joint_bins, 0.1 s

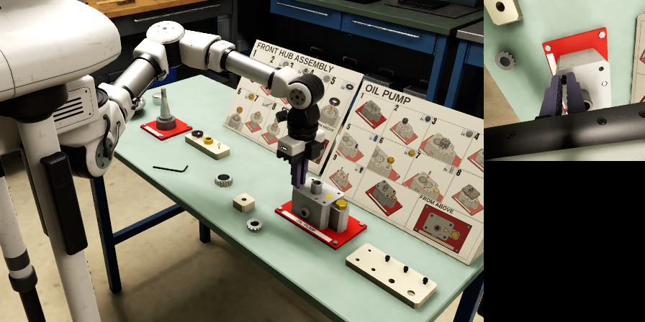R joints -27 108 93 109 74 81 -166, 652 -227 102, 0 -1 -100, 100 -8 0, 8. Torso joints 631. Base. Camera -131 -783 717, 62 59 -51, 69 -72 1

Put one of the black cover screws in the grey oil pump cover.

128 127 129 128 129 127 128 1 128 128 128 128
